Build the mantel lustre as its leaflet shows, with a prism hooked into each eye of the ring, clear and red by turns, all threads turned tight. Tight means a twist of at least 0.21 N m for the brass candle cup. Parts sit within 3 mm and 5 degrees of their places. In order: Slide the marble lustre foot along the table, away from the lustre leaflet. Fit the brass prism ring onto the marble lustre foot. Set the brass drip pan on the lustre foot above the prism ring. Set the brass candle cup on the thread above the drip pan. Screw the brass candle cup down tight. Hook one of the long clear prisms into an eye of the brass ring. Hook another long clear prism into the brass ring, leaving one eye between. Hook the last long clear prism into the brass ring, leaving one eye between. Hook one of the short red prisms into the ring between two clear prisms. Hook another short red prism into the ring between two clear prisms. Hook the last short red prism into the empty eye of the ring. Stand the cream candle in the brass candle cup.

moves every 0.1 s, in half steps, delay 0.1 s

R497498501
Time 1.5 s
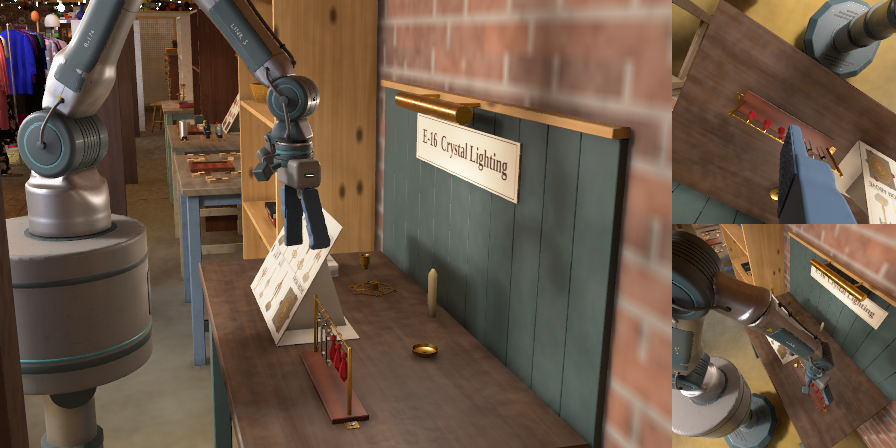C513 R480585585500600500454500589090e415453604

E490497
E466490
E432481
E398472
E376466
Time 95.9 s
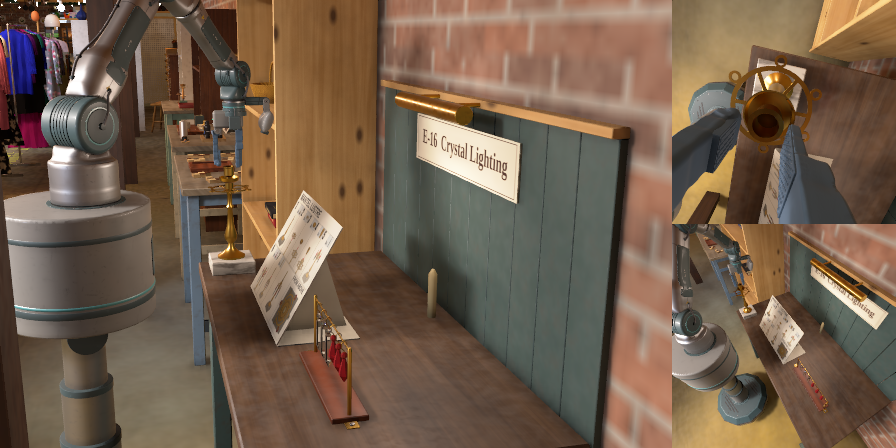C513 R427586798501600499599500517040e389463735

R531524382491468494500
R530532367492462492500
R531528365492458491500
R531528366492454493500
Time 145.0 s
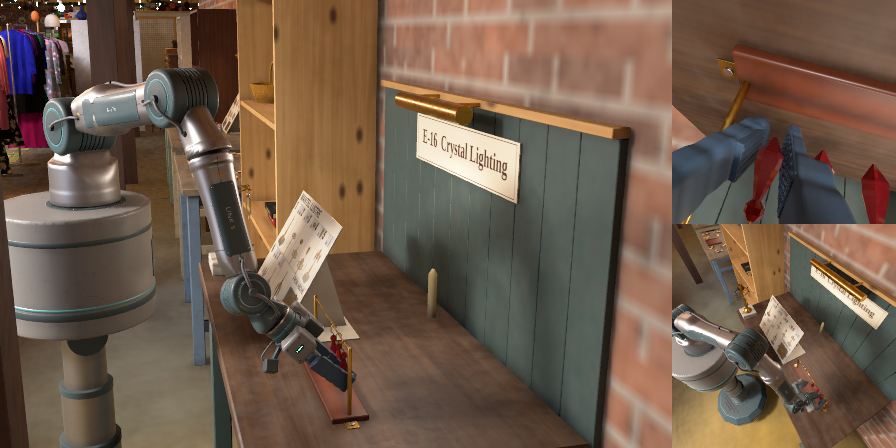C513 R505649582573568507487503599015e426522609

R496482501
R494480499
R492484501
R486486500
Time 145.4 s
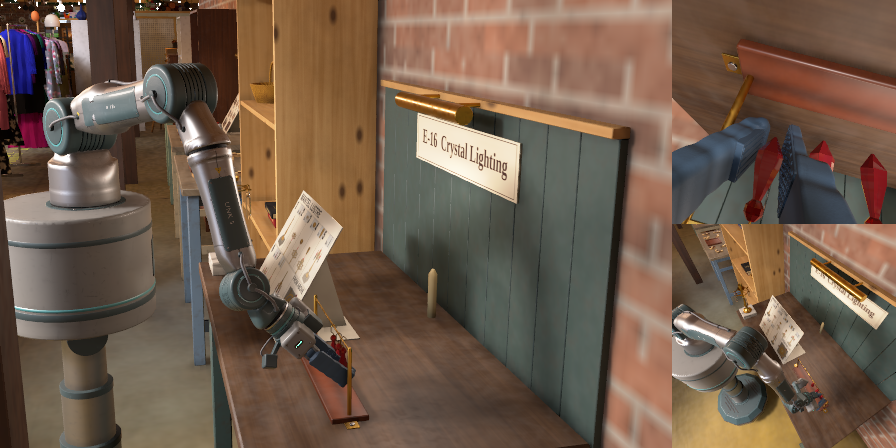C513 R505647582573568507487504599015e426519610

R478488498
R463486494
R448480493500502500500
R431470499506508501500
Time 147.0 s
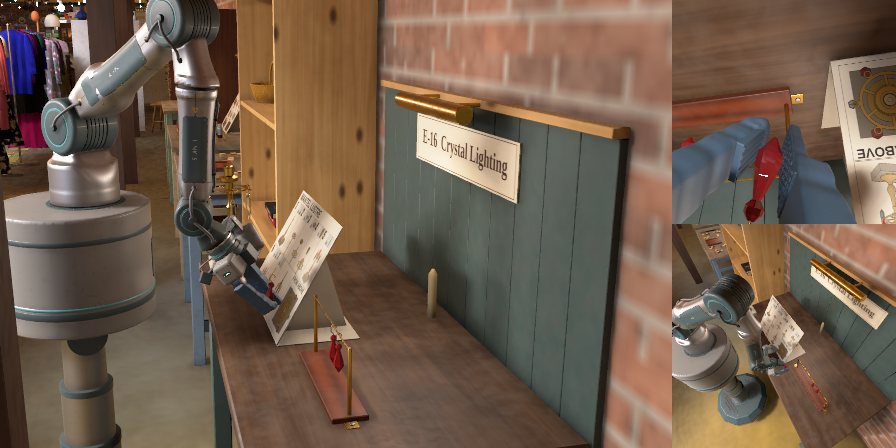C513 R466632639560580511513477596015e425487630

R460508631502494514500
R461512630498490513500
R463516629495486512500
R464518629493482512500
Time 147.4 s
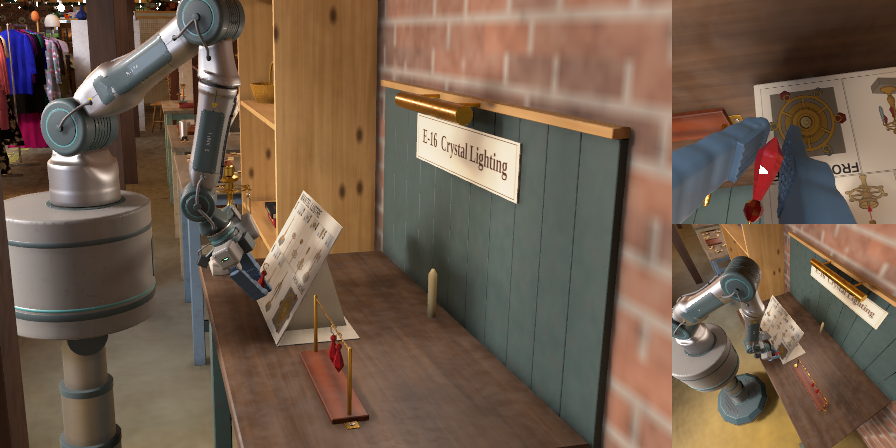C513 R459635665551585513511478597015e435486650

R464520628490480508500
R464518626489478506500
R464514623488476503500
R460508619488474501500
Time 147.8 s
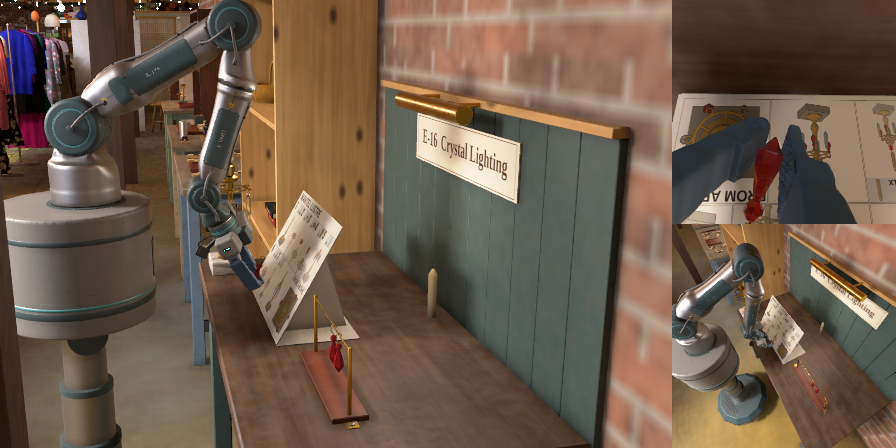C513 R452639692544589513498486599015e443489679

R458504615486474498500
R457500612486474493500
R456496614489472493500
R451490614491472491500
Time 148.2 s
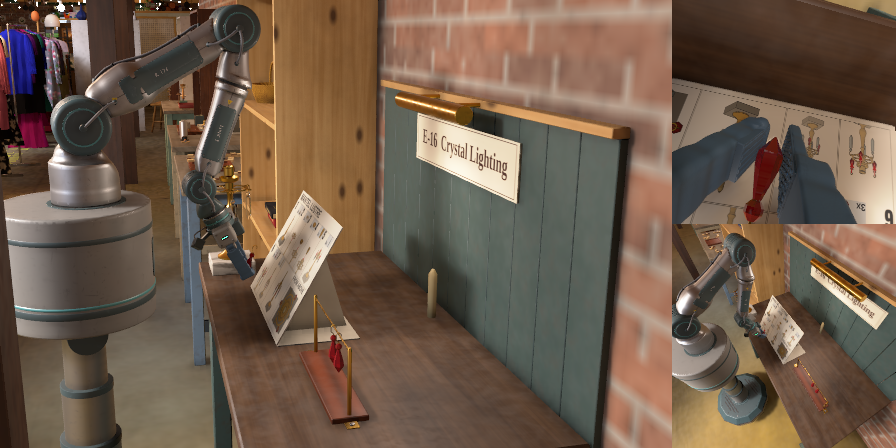C513 R444640715543589512480496598015e438491713

R450484614492472488500
R446480614494472486500
R444476616495472483500
R442472615499474482500
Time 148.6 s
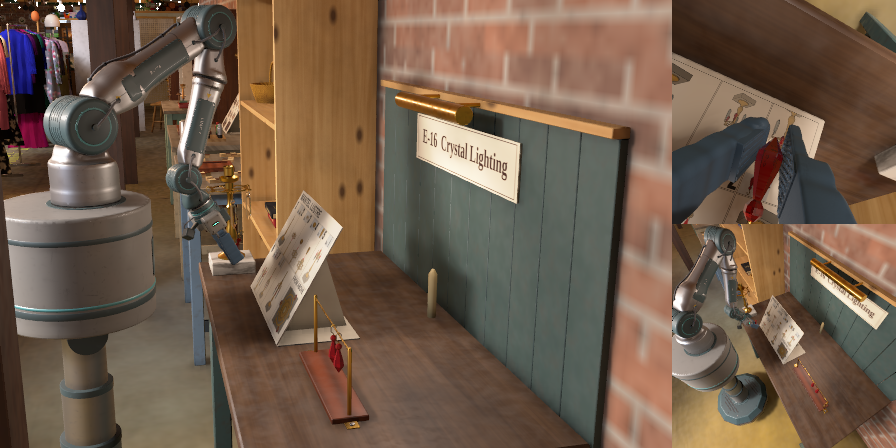C513 R433637739548586516461505592015e419490741

R438470614503476481500
R437466614507478483500
R436462611510480485500
R434458608512482486500
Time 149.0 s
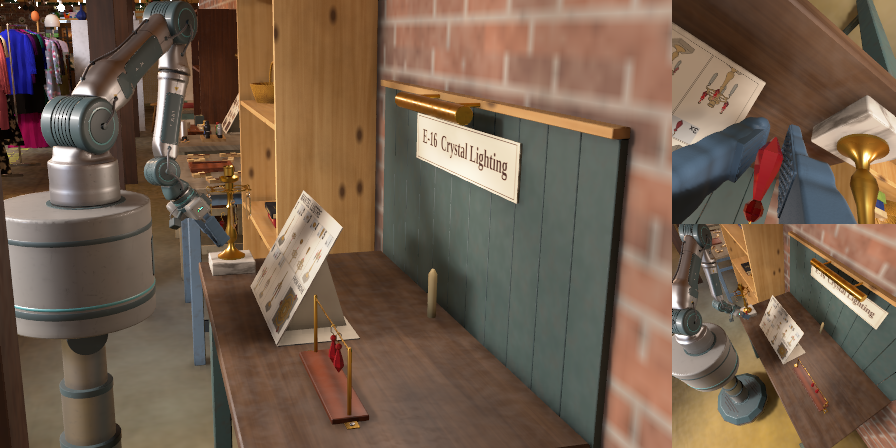C513 R421631763555579526447509585015e393487758

R432456607514484485500
R436456600514488488500
R443460586515490492500
R458470564512492495500
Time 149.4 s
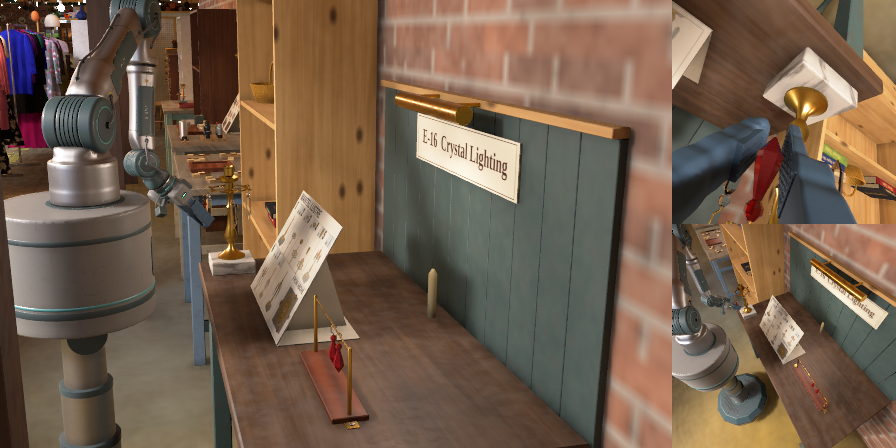C513 R407623785559571538440507580015e371483762

R472480542508494497500
R486488519
R493494505503498500500
hold
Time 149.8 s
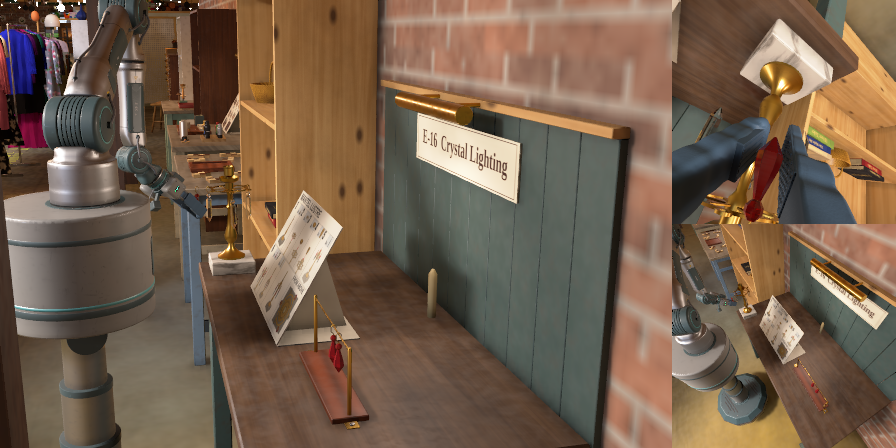C513 R402620793559568543438504578015e363481761

hold
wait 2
R500498494500502500500
R501498493
hold
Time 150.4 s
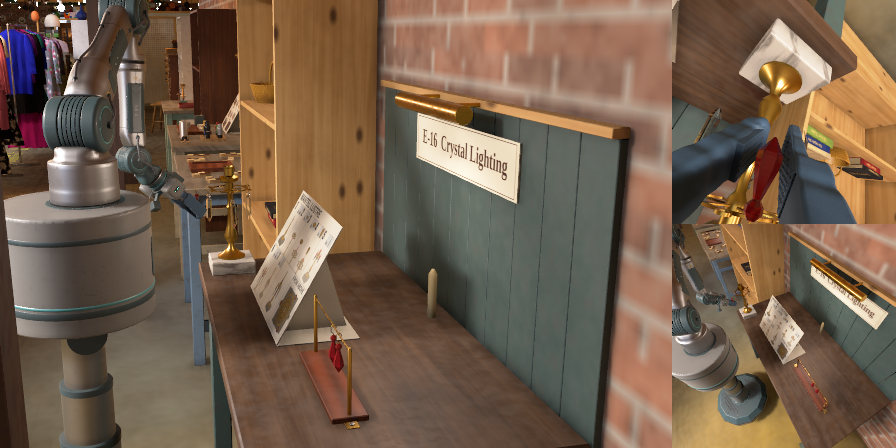C513 R402620793559568544438504578015e363481762

hold
hold
R514498496
R528498495
R537500495
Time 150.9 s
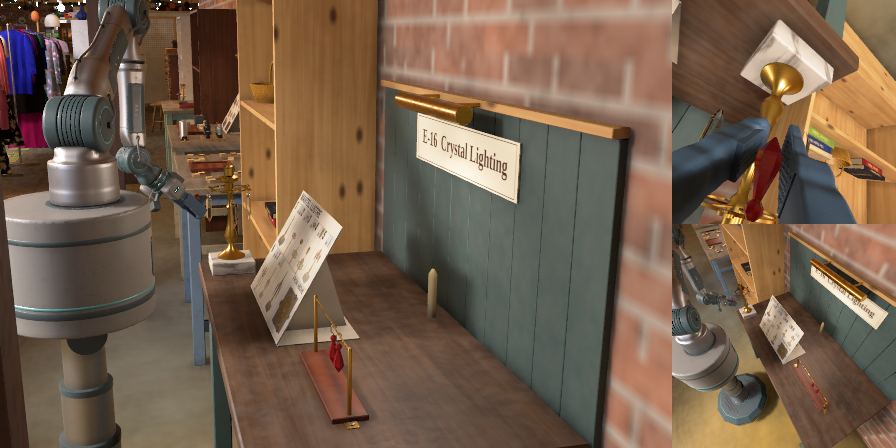C513 R403620792559568543438504578015e364481762

R534498495
R527498500
R519498506
R510500506
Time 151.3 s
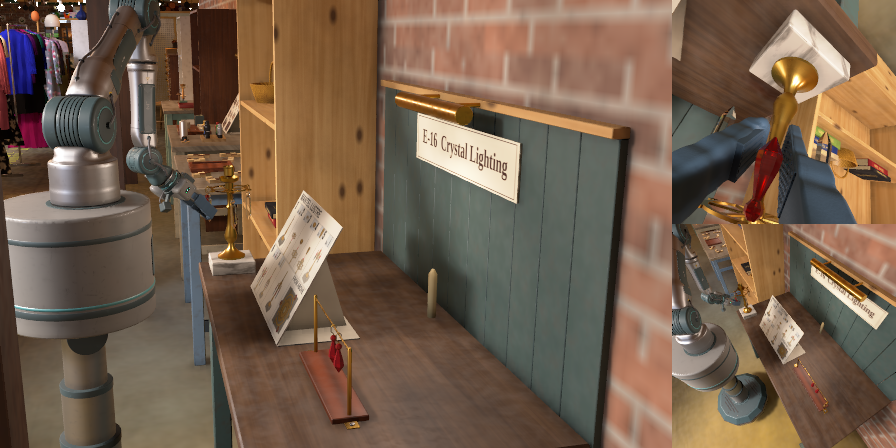C513 R410620792559568544438504578015e372482761

R505502504
R500504500
R498506499
R500506497
